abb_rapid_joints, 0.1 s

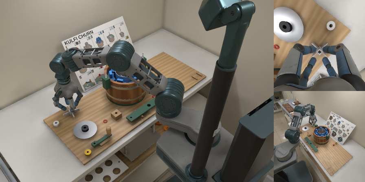R joints -28 -11 44 71 0 65 45, 584 381 71, 0 0 -100, 99 -11 0, 36, tips 0 -28 158, 28 0 157, 0 28 158, -28 0 157. Torso joints 583. Base. Camera -372 686 1039, 59 -44 -68, -60 -80 0
MoveAbsJ [-27.5,-11.4,43.9,70.5,0.1,65.5,45.2], vmax, fine, tool0;
g_MoveTo 36.2;
Set_thumb [0.0,-27.5,157.5];
Set_index [27.7,0.0,157.4];
Set_middle [0.0,27.6,157.7];
Set_ring [-28.0,0.0,157.0];
Set_torso [582.7];
Set_base [0.0,0.0,0.0];

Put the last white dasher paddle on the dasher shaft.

MoveAbsJ [-27.4,-11.3,44.9,70.7,0.0,64.3,45.0], vmax, fine, tool0;
g_MoveTo 36.1;
Set_thumb [0.0,-28.0,157.6];
Set_index [28.0,0.0,157.7];
Set_middle [0.0,28.0,157.3];
Set_ring [-27.9,0.0,157.0];
